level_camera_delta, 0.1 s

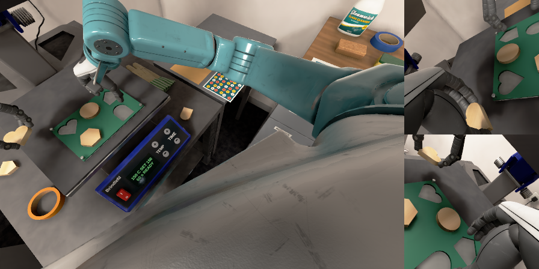R -261 351 294, -2 100 1, -93 -2 36, 58, tips 15 10 124, 21 82 125, 4 84 125. L -449 352 174, 0 100 1, 0 1 -100, 43, tips 15 -16 124, 21 -74 125, 4 -75 125. Base. Head -30 64. Camera 1384, 0 90 44, 100 0 0

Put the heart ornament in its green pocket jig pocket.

R557500520500499500497t500502500i500499500m500498500 L548502526501479500485t501488499i499508499m500505499 B500500500
